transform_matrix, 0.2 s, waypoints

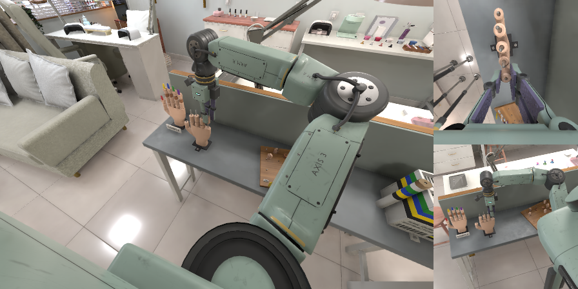R 667 233 177, 0 0 -100, 98 -22 0, 16. Base. Camera 229 28 566, 62 23 -75, 35 -93 0
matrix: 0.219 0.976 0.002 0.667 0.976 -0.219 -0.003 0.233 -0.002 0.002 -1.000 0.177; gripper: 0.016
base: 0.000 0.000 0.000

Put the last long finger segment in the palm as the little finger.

matrix: 0.219 0.976 0.003 0.667 0.976 -0.219 -0.001 0.232 0.000 0.003 -1.000 0.155; gripper: 0.007
